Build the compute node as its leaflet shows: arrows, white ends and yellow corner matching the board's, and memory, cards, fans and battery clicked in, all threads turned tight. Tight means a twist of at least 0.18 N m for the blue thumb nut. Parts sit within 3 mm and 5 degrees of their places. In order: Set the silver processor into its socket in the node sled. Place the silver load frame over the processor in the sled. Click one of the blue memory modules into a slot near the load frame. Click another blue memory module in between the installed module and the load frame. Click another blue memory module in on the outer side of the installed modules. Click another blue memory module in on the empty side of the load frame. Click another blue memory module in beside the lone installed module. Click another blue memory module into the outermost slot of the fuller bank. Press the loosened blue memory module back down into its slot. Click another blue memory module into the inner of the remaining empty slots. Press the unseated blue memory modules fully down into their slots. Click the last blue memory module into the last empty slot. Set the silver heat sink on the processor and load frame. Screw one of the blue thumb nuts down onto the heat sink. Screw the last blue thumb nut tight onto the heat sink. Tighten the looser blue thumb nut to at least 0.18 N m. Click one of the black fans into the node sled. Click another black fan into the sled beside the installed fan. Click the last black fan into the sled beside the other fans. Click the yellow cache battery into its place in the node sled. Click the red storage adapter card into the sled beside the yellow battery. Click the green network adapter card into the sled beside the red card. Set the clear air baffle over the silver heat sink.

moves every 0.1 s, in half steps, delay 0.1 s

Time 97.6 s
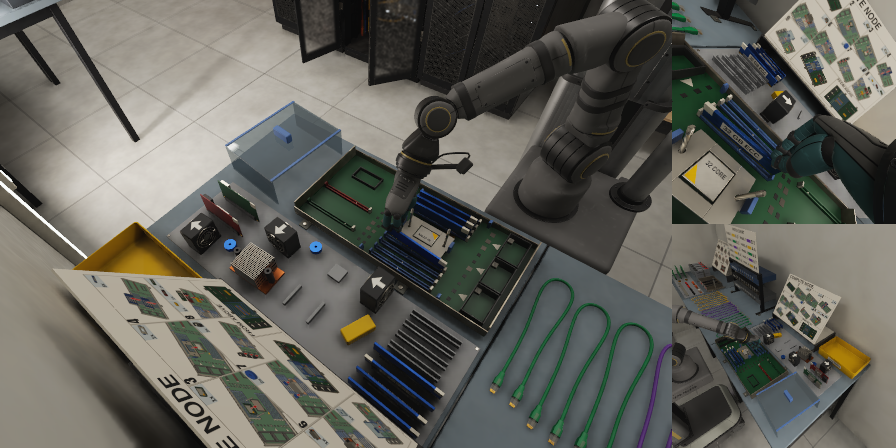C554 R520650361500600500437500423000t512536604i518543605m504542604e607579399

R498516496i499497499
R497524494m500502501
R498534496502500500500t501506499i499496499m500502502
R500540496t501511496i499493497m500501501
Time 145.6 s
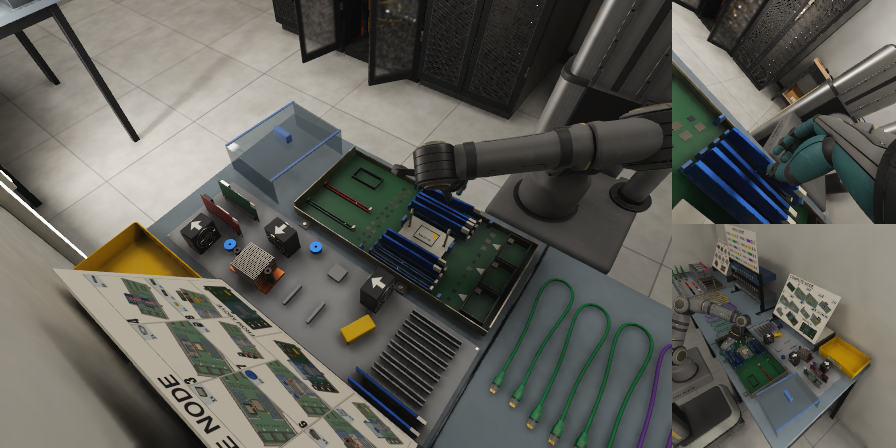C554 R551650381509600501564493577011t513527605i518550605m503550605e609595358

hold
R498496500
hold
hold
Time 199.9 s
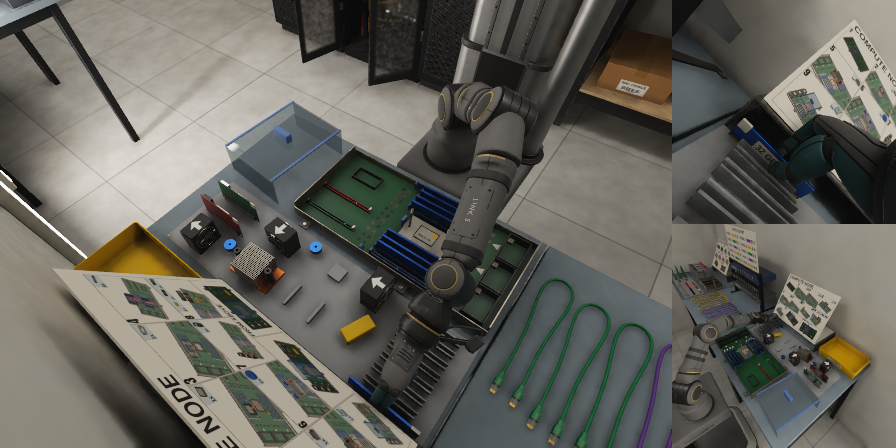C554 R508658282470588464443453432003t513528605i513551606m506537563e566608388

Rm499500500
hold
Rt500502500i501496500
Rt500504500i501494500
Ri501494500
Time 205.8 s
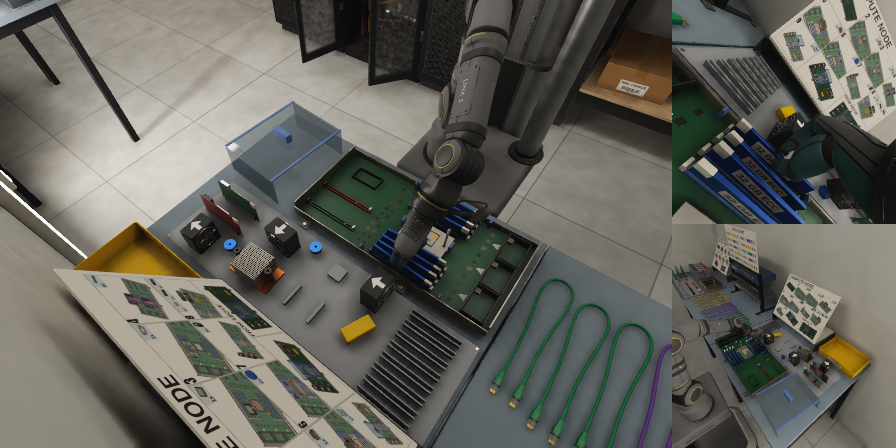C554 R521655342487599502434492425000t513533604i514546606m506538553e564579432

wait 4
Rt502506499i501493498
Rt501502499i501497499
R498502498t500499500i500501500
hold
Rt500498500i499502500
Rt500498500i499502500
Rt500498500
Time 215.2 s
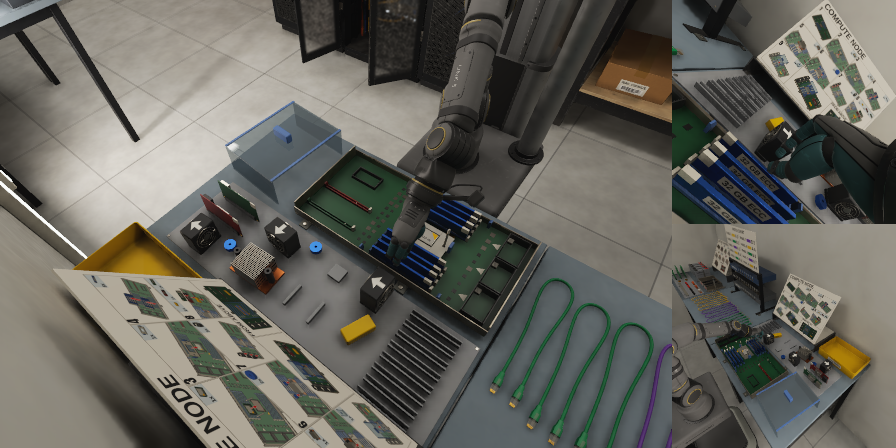C554 R520649343488598486438481424002t513529605i513551606m506536562e565579440

R510514515
R505514507
R500514502
R498512498
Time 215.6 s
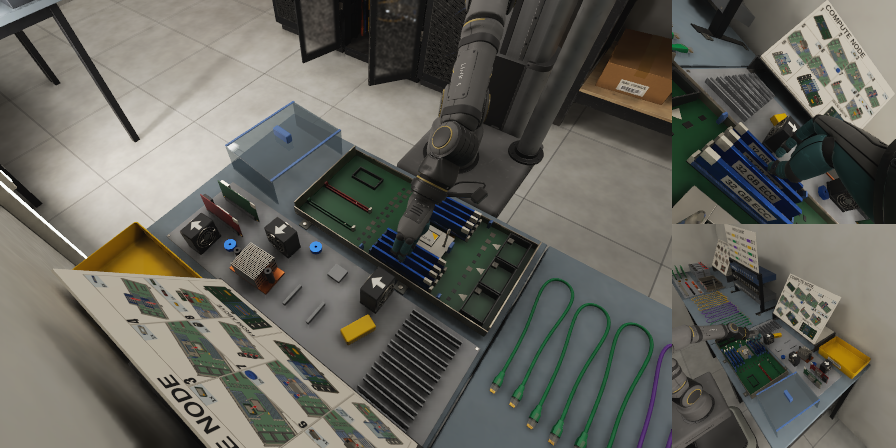C554 R523652346488598485438481424002t513529605i513551606m506536562e566579442

R493508495
R493504493t500500499
R493498493t499499499
R494492497
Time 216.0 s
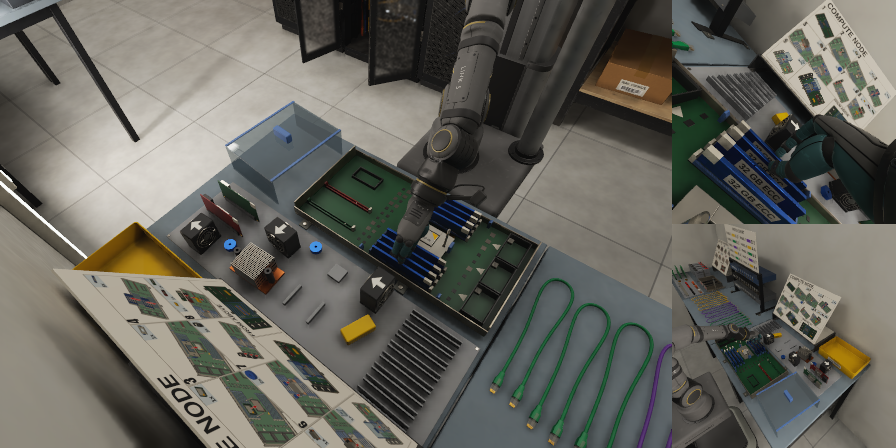C554 R523653345488598485438481424002t513529605i513551606m506536562e566579441

R496482498
R496474500
R498478500
hold
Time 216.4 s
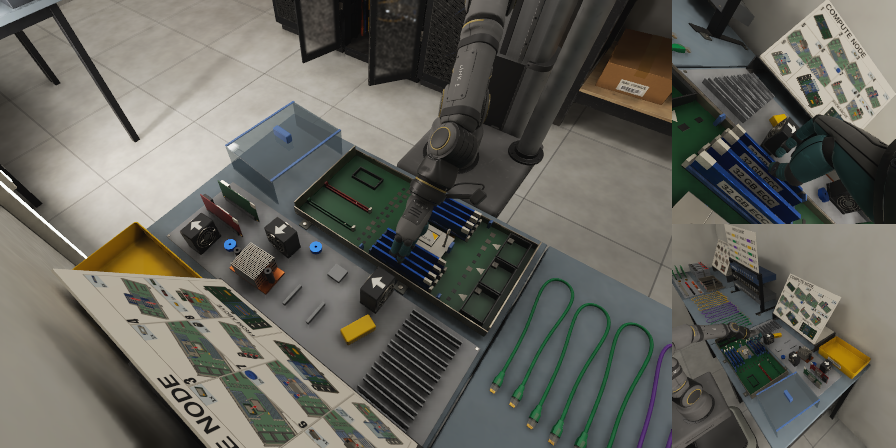C554 R522651345488598486438481424003t512528604i513551606m506536562e566579441

hold
hold
B500499500
B500490500
B500475500
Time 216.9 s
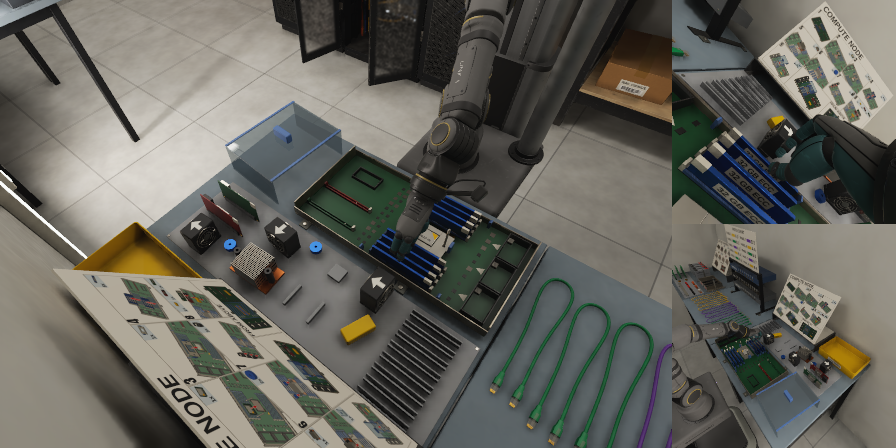C554 R522649345488598485438481424003t512528604i513551606m506536562e566579442

B500461501
B501457501
B501464500
B500480500
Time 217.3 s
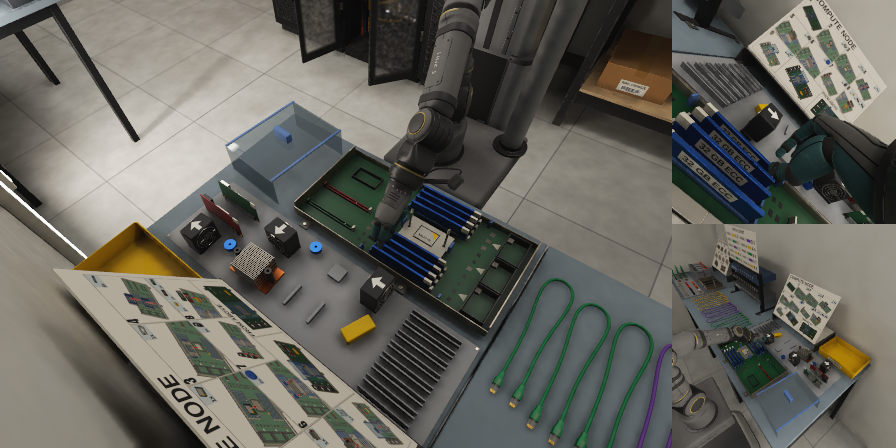C554 R511649354488598485438481424003t512528604i513551606m506536562e555579450

hold
R506500495500500500500
R502500498
hold
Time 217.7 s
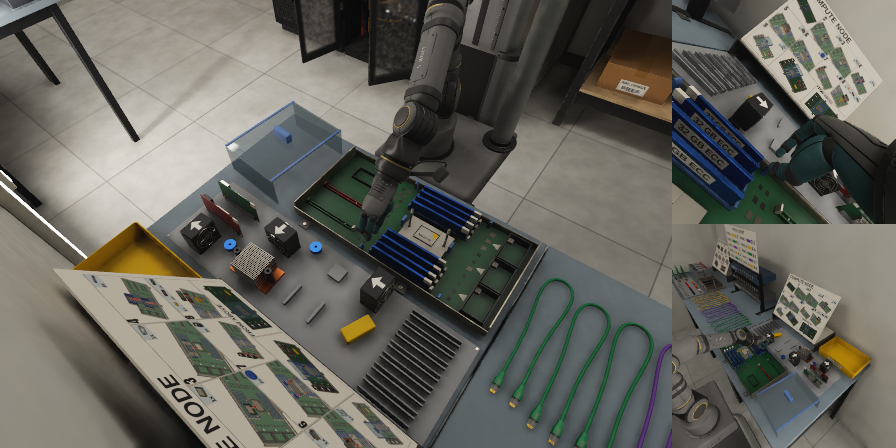C554 R508649356488598485438481424003t512528604i513551606m506536562e552579453

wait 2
Rt500500501
Rt500498501i500503500m500500501
Rt500489502i500514502m499502513
Rt500475502i502527501m498517533
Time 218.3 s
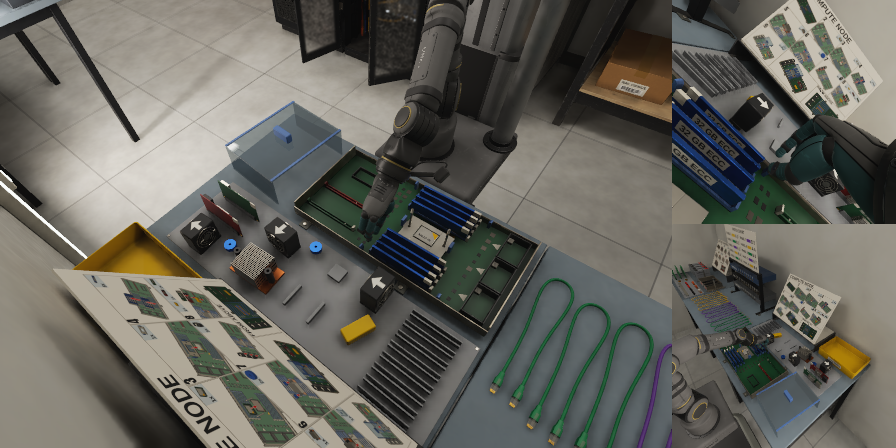C554 R508649356488598485438481424004t512528605i513552606m506536563e552579453

Rt500467499i502532498m497537539
Rt501472497i505524496m499545528
Rm500535512
Rm501522502
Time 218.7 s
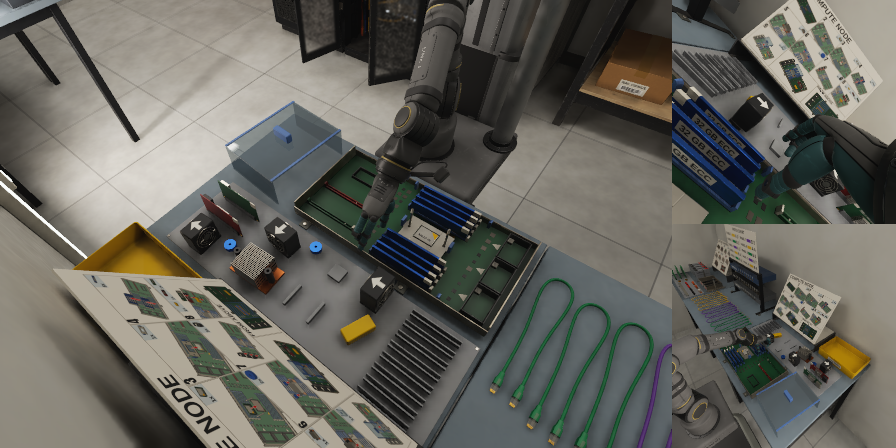C554 R508649356488598485438481424066t512497605i515584606m503567604e552579453

Rm500511499
Rt500501500i500498501m500501499
R486498498t500504501i500492501m500497499
R465494494t500507501m500496500
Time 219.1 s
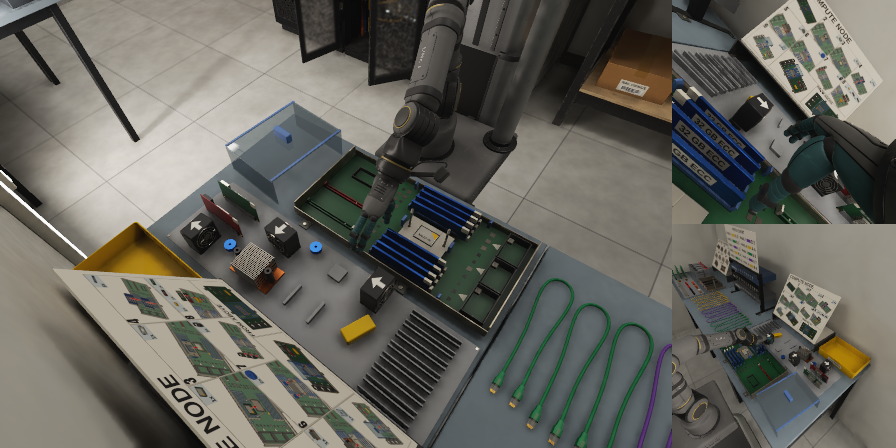C554 R508649356488598485438481424081t513491604i518589604m503588605e552579453

R434488489502498498500m500495500
R405482483t500505501i500498501m500498500
R383478479502496498500t499500500i500499500
R370476477502496500500t500503500i500497500m500499500
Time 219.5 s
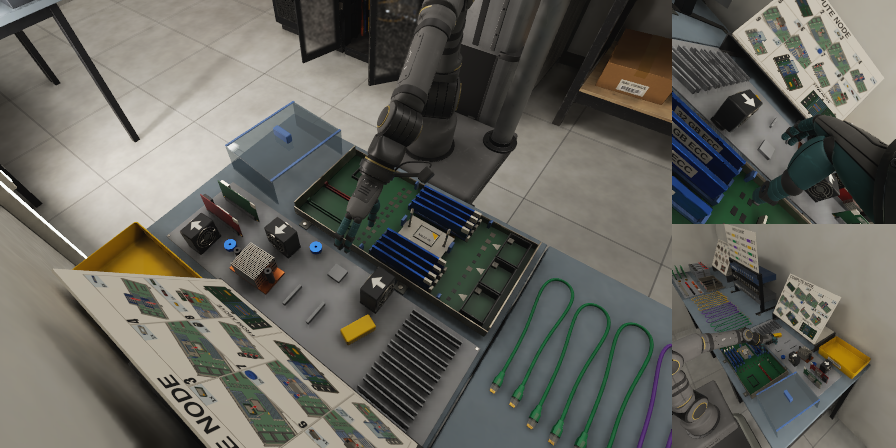C554 R499647355489598486438482424072t513497605i518581605m503583605e550579449

R367474477502496500500t500514501i499491501m500495500
R365474477502496500500t500499500i500501500m500499500
R367476477502496498500t500497499m500499500
R367478477502496498500
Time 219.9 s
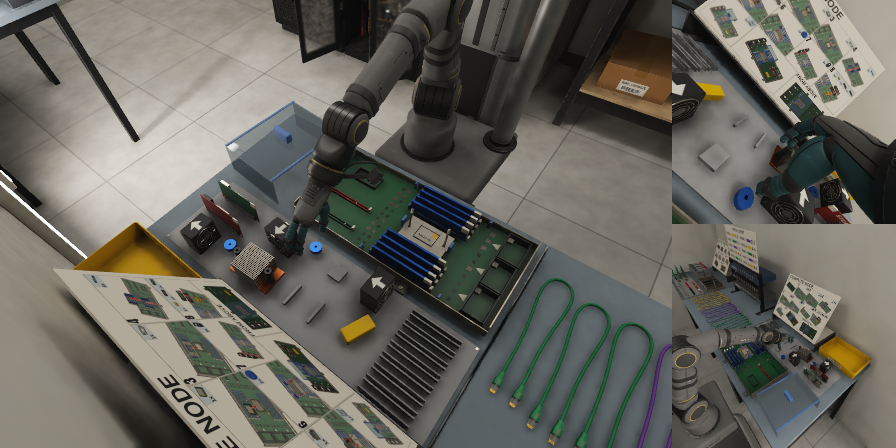C554 R475643351490599488439484422060t513505606i517575606m504580605e543582437

R381494479t500497499
R397518482500498500500
R430540488
R463548494500500500500
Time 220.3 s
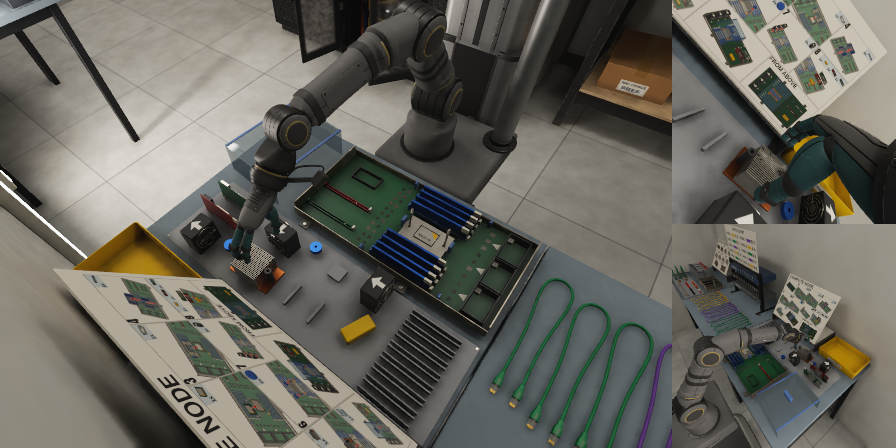C554 R454642347492599489441486421069t513498604i518580605m504581605e529590426

R488536499
R500520500
hold
hold
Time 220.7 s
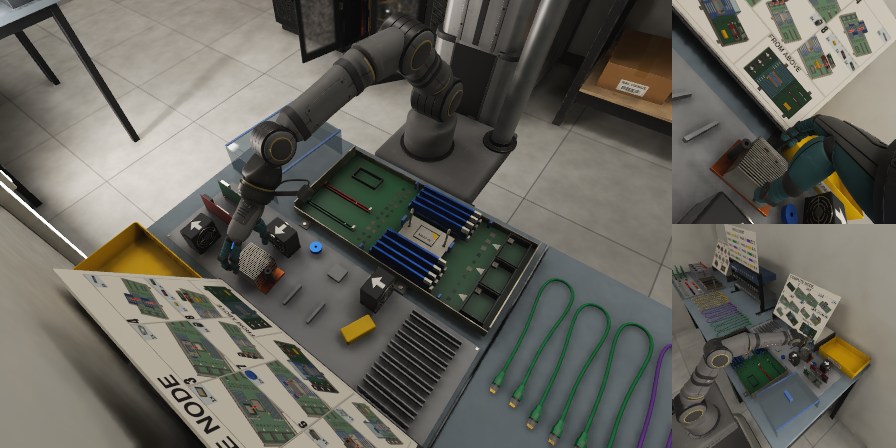C554 R449649347492599489441487421069t513498604i518580605m504581605e525593424

hold
R500514500
R498530500
R498538500
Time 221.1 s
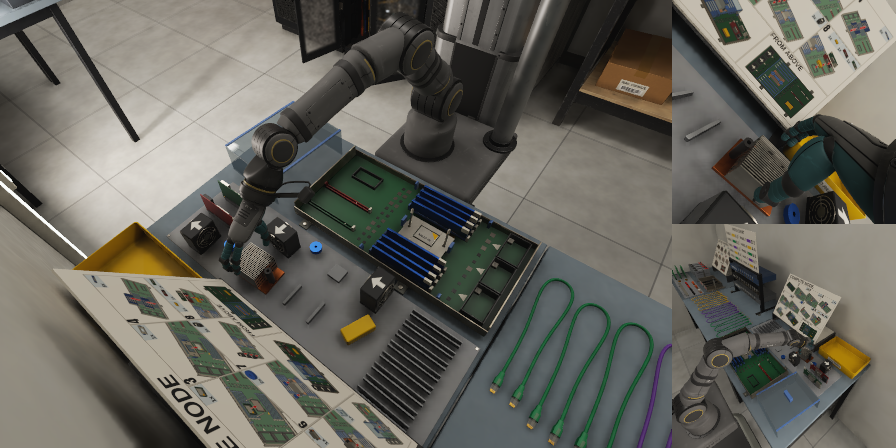C554 R449650346492599489441486421069t513498604i518580605m504581605e525593424

R498534502
R500520500
R500510500500498500500
R500502500
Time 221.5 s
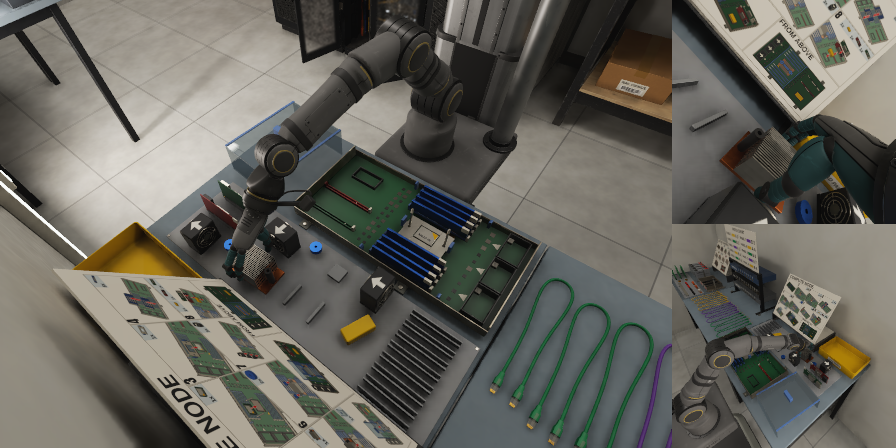C554 R449656346492599489441486421069t513498604i518580605m504581605e524594424

hold
hold
Rt500506500i500496500m500495500
hold
Rt500506500i500496500m500495500
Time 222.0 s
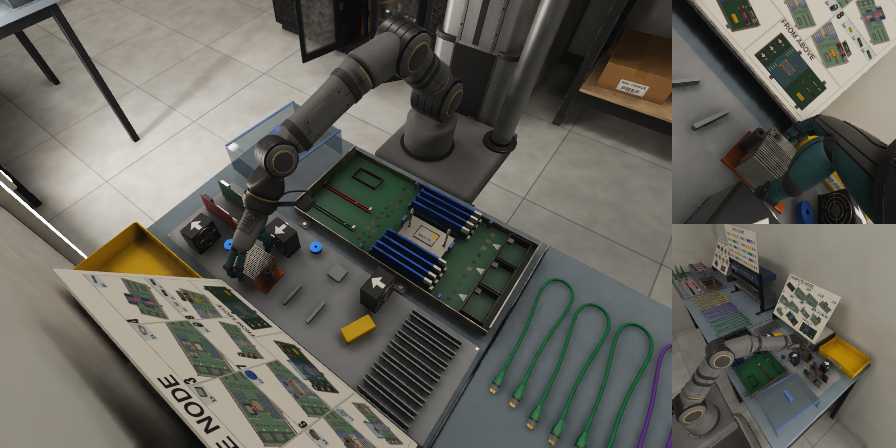C554 R449656346492599489441487420065t513501604i518578605m504578605e524594424

Rt500506500i500496500m500495500
Rt500505500i500496500m500495500
Rt500501500i500496500m500498500
Rt500505500i500498500
Rt501516499i500491500m500495499
Rt501526497i499485499m500491499
Rt502529495i499482498m500490498
Rt502529495i499481498m500489499
hold
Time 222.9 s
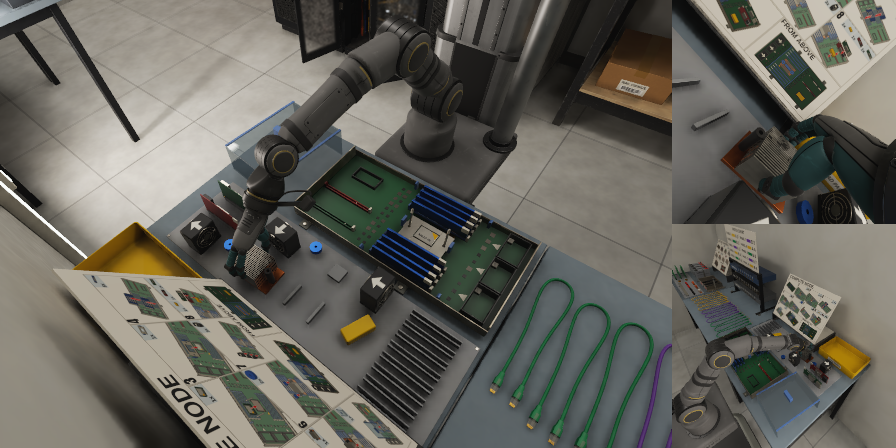C554 R449656347492599489441487420053t513508604i517573605m503573605e524594424

hold
Rm500489498
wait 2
R500490500
R500472500
R500442500
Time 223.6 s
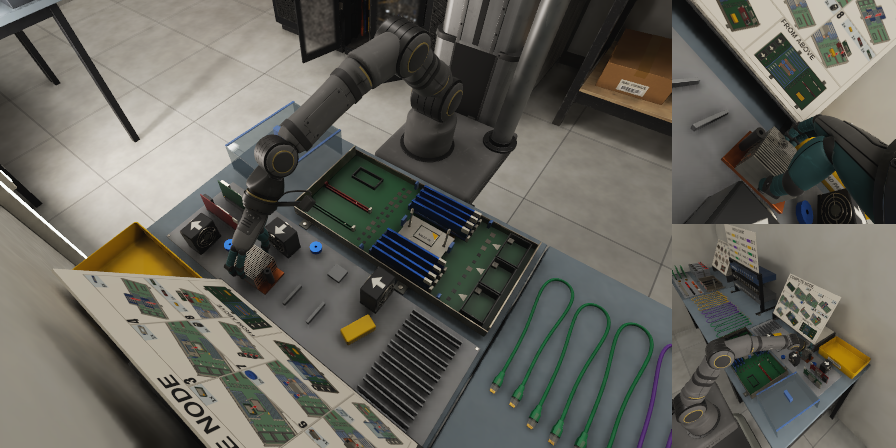C554 R449656346492599489441487420053t513508605i517573605m503573605e524594424

R502408500
R519392504
R545394509
R580418517500502502500
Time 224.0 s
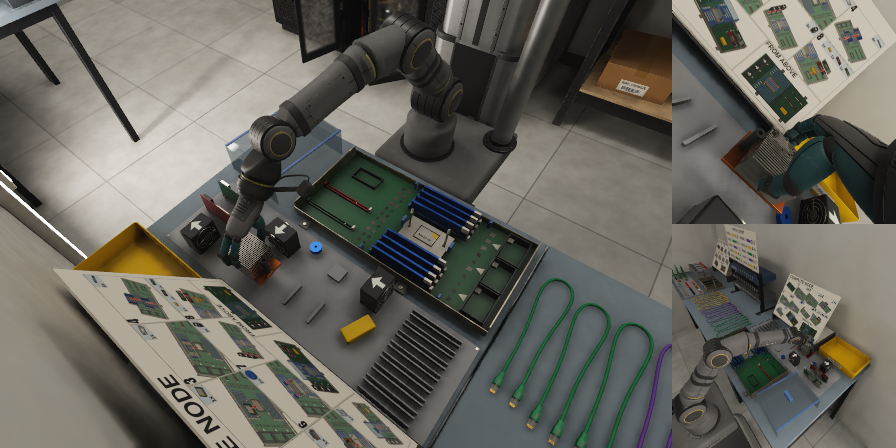C554 R450643346492599489441487420053t513507605i517572605m503573605e526592425

R611448522
R634476527500502500500
R642490528500502498500t501529494i500482498
R644496530500502498500
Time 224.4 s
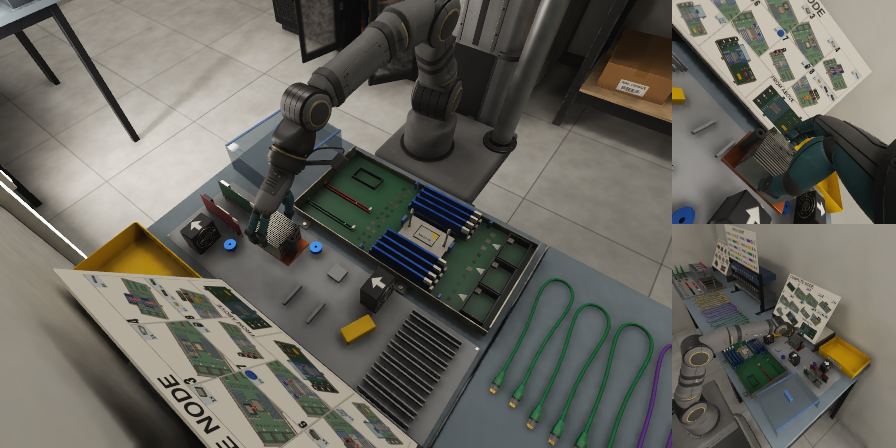C554 R467632350491599489441486421053t513507605i517572605m503573605e539583434

R644498528
R644498528500502500500
R644498528
R644496528502502500500
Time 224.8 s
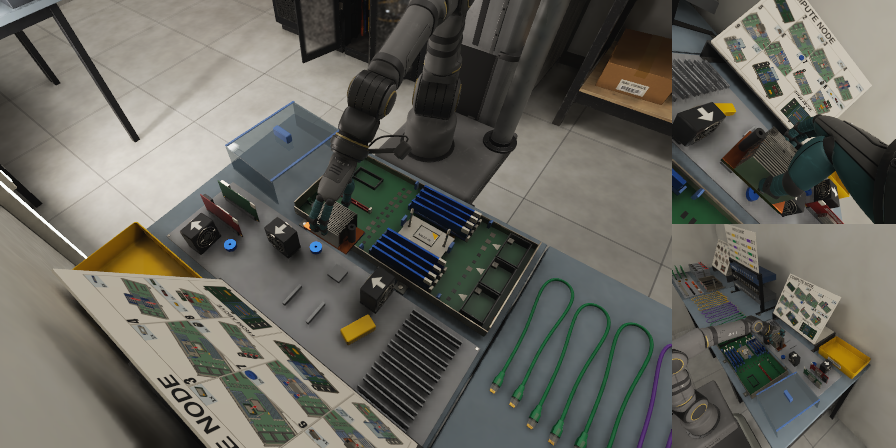C554 R490632354491599489440486422052t513507605i517572605m503573605e549579449

R646496528502502500500
R644498528
R640498528500502500500
R617504523
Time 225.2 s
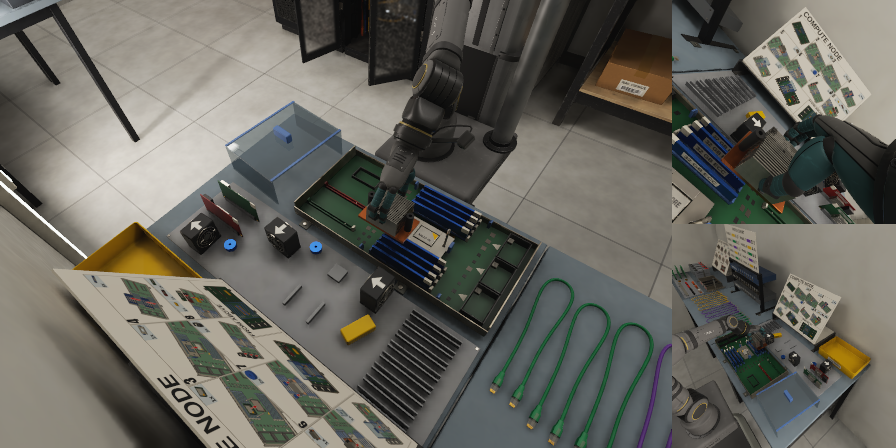C554 R516632359491599489439486422052t513507605i517572605m503573605e555579462

R582514517
R545520509
R519514504502500498500
hold
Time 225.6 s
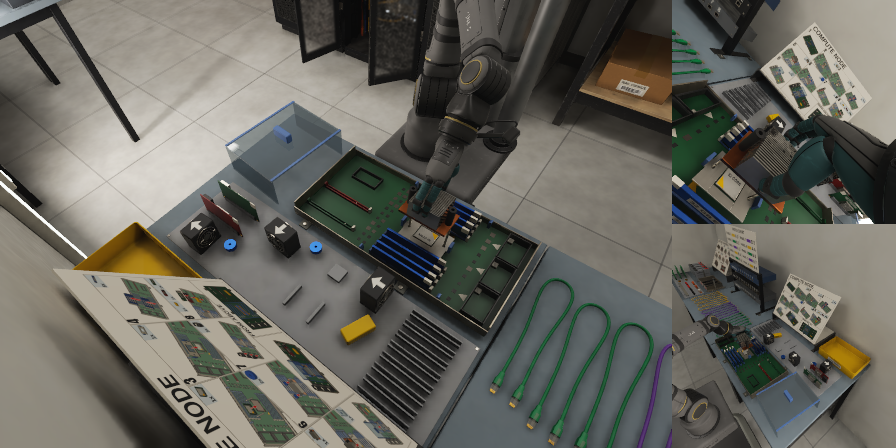C554 R536634363490599489438485423052t513507605i517572605m503573605e558580467

hold
hold
hold
hold
hold
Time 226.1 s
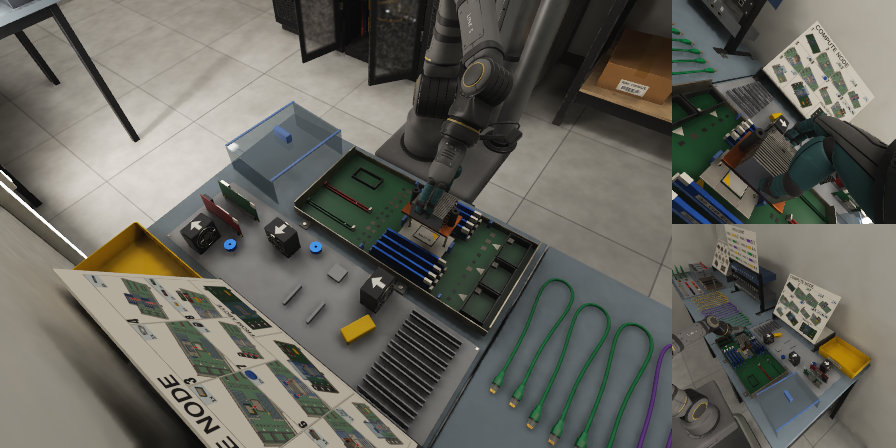C554 R537635363491599489438486423052t513507605i517572605m503573605e558580467

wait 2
R496506496502500498500
R495516494504500496500
R495530494
R498542498502500496500
R498554500
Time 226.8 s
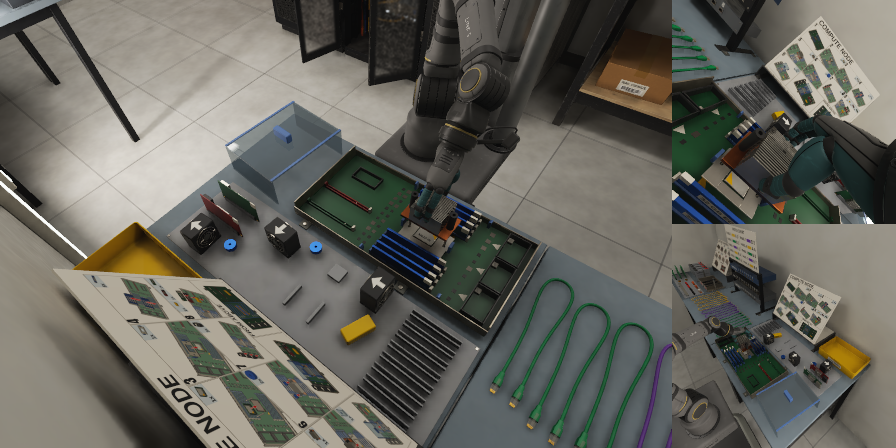C554 R536638362493599491438488423052t513507605i517572605m503573605e557580465

R498562500
R498558500
R498548500
R498528500
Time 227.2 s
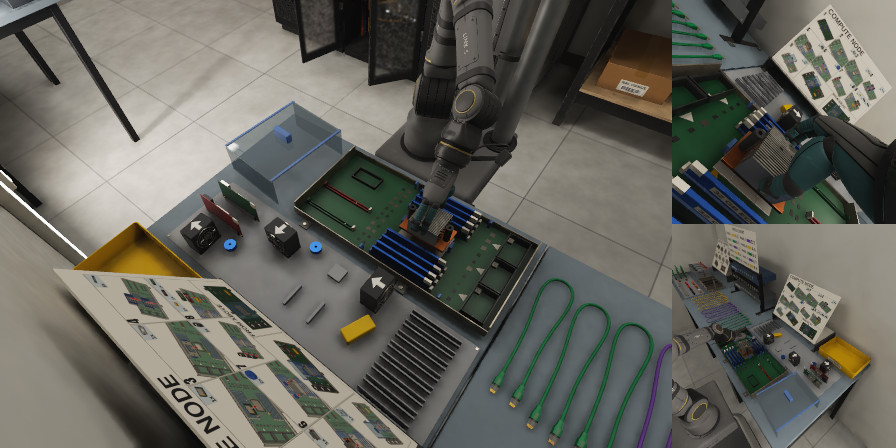C554 R536648362494599491438489423052t513507605i517572605m503573605e557579462

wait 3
R498502500t500515499i500491500m500495500
Rt500499500i500499500m500499500
Ri500501500m500501500
Rt500499500i500502500m500502500
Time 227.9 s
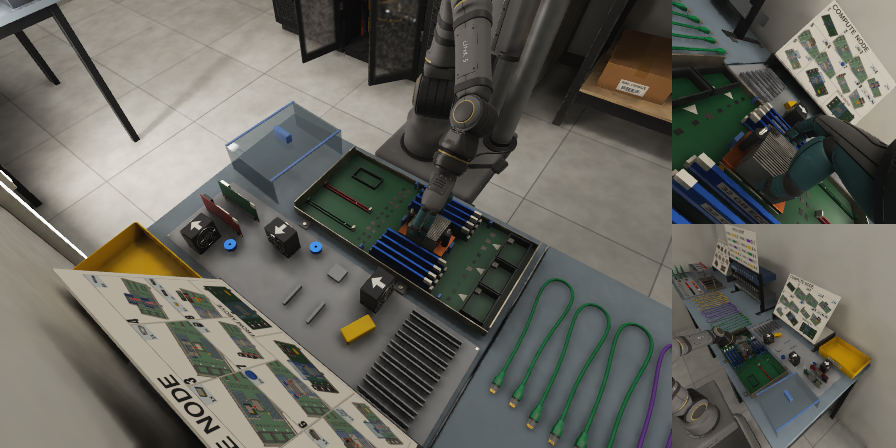C554 R536652362494599491437489423055t513505605i517573605m503573605e557579461

Rt500499500i500502500m500502500
Rt500498500i500503500m500503500
Rt500493500i500506500m500506500
Rt500495500i500505500m500504500
Ri500501500m500501500
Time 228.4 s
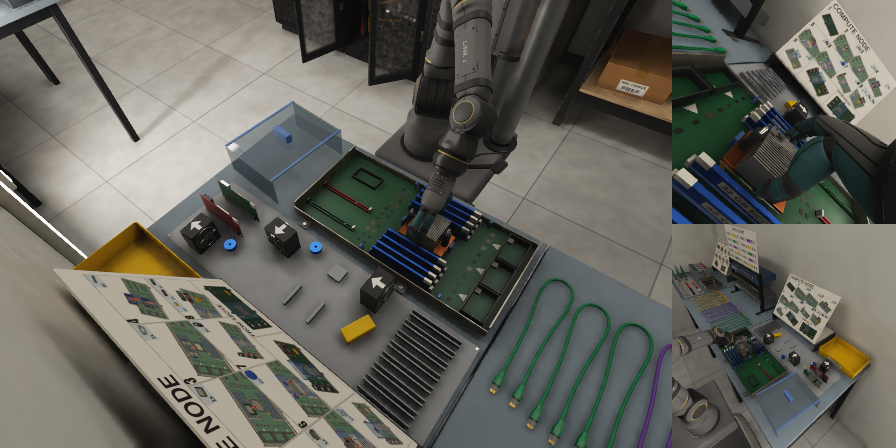C554 R536652362494599491437489423065t513501605i518579605m503579605e557579461

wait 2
Rt500500499
R498492500
R498478500
R498468498t500500501
R498462498t500500501
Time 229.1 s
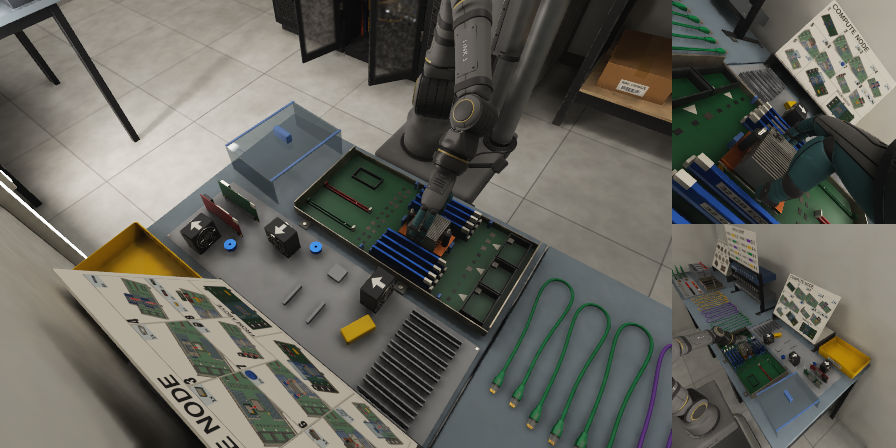C554 R536651362494599491437489423066t513500604i518579605m503579605e557579461

R498470498
R498482500
hold
hold
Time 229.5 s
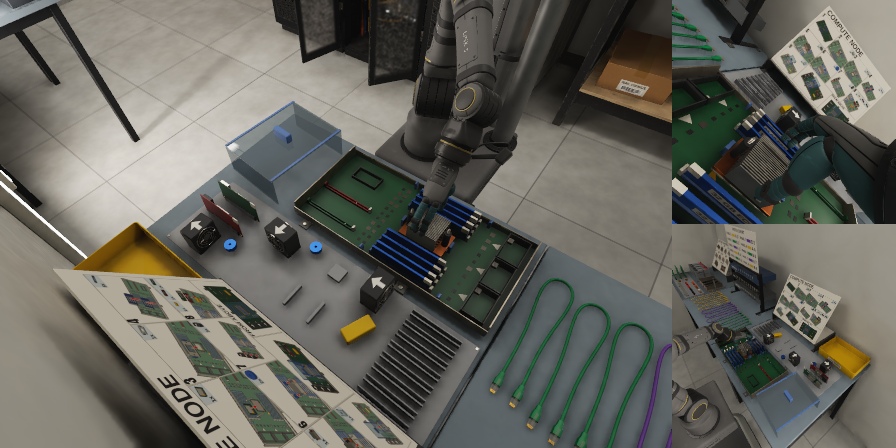C554 R536645362494599491437489423066t513500605i518579605m503579605e557579463

hold
R494478499500498500500t500504500i500495500m500494500
R482460498500492500500t500510500i500489500m500489500
R441462495504476498500t500510500i500489500m500488500
R398478491506456495500t500510500i500494500m500495500
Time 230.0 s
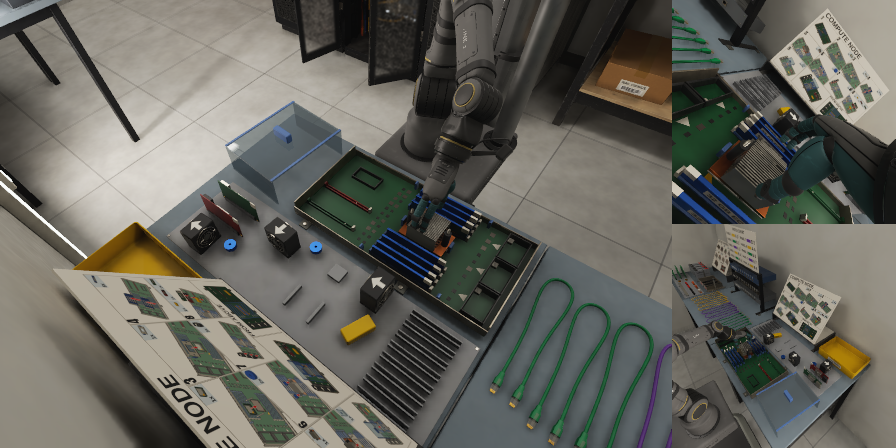C554 R535642362494599491439489422057t513504605i518574605m503573605e557579464

R368494489506444495500t500502500i500495500m500496500
R360502490506440497500t500503500
R360506490506442499500t500499500i500499500m500499500
R360506490506442501500t500506499i500497499m500498499
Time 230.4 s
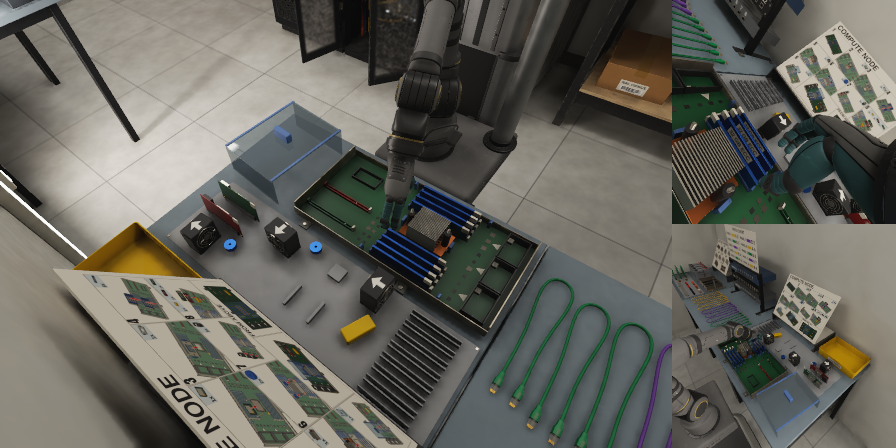C554 R516640360500600494464494407042t513511605i517565606m503566605e550579460

R360504488504440502500t500500499i500499500m500499500
R359508486504438504500t500507499i500495499m500497499
R380532488502446504500t500500501i500501500m500500501
R412566490502460502500t500500501
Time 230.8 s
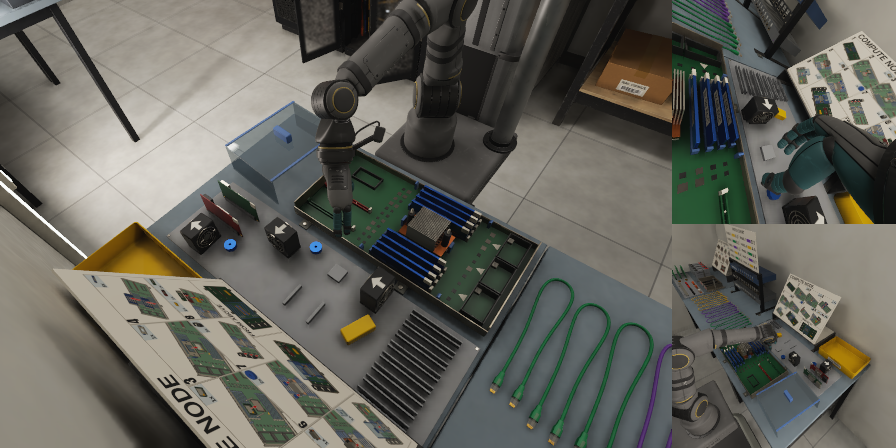C554 R491641359501600499499499400037t513514604i517563605m503564605e546581437

R449582496500476500500t500498500m500501500
R476576499
R494552501e492514481
hold
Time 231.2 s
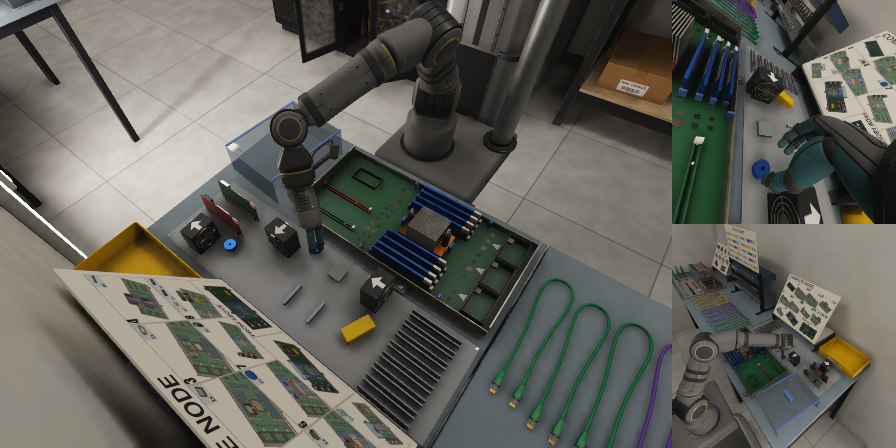C554 R479653358501600500518500402038t513514605i517564605m503564605e536589423

R500508500
hold
hold
R500502500
R500512500
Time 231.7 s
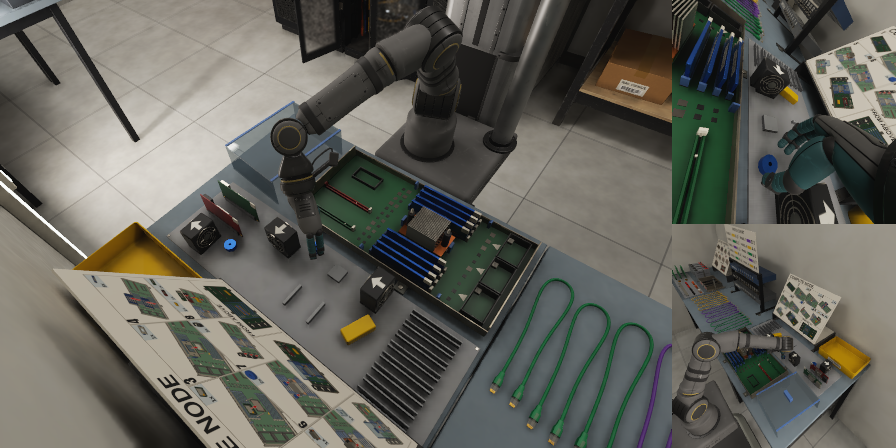C554 R479657358500600500518500402038t513514604i518564605m503565605e536590421

R502522500500498500500
R500528500
R500524500
R498516502
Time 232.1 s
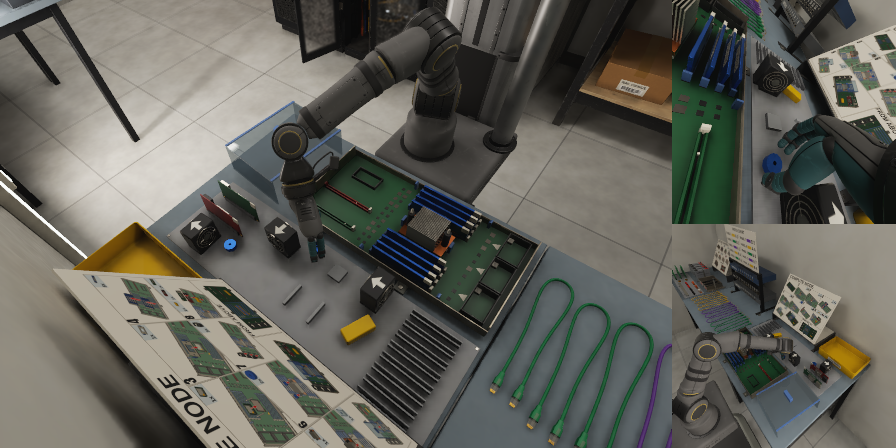C554 R480660357500600500519500402038t513514604i518564605m503565605e536591421

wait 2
R500500500
hold
Rt500503500i500498500m500498500
Rt500505500i500496500m500496500
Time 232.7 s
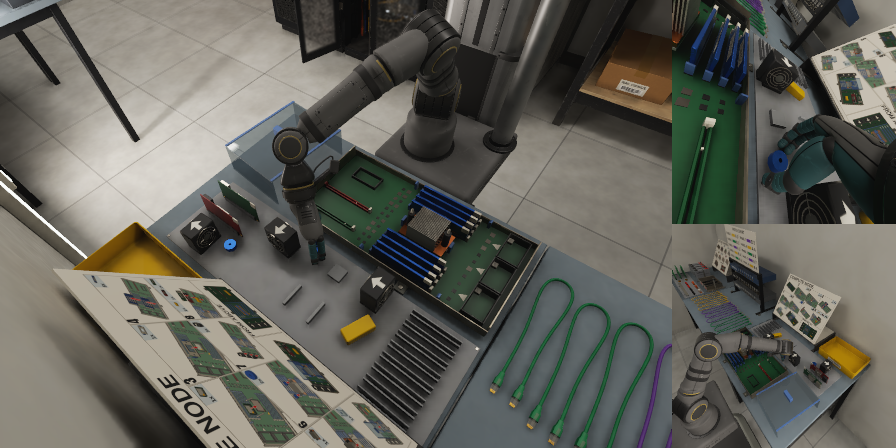C554 R480662358500600500519500402038t513514604i518564605m503565605e536591420

Rt500505500m500496500
Rt500504500i500496500m500496500
Rt500504500i500496500m500496500
Ri500496500m500496500
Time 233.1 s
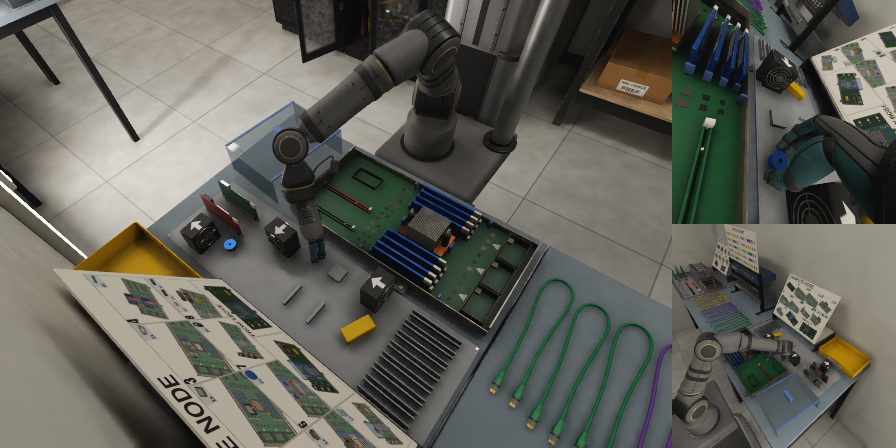C554 R480662358500600500519500402028t513519604i517560605m503560605e536591420

Rt500504500i500496500m500496500
Rt500504500i500496500m500496500
Rt500504500i500496500m500496500
Rt500500499i500501500m501500500
